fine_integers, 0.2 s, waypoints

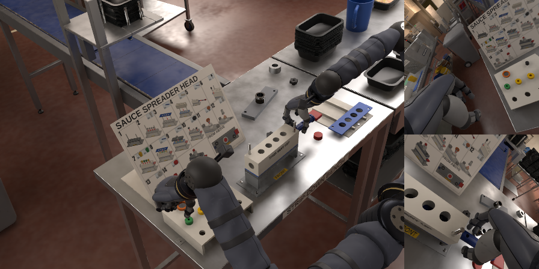R 498 -66 101, -10 2 -99, 99 -5 -10, 36, tips 15 22 125, 24 73 126, 6 73 125, -10 42 58, -22 41 52. L 460 499 249, 0 0 -100, -100 -9 0, 14, tips 15 -26 124, 15 -67 125, 6 -43 75, -10 -40 66, -21 -39 60. Base. Camera -92 907 1070, 56 -51 -66, -73 -68 -9
49807,-6611,10127,-22145,-21057,922,3585,1498,2175,12452,2429,7260,12578,569,7262,12545,-965,4227,5756,-2189,4092,5184,45994,49919,24857,23157,-21211,12,1388,1514,-2612,12405,1514,-6667,12500,634,-4333,7464,-985,-3992,6595,-2105,-3911,5955,0,0,0

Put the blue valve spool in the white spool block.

49455,-11641,10065,-22136,-21033,937,5418,1500,1235,12442,2332,8157,12564,650,8160,12536,-965,4121,6305,-2150,3986,5689,45992,49911,24840,23031,-21399,83,1379,1535,-2664,12380,1495,-6705,12505,629,-4326,7467,-991,-3984,6559,-2190,-3913,5939,-45,0,-6
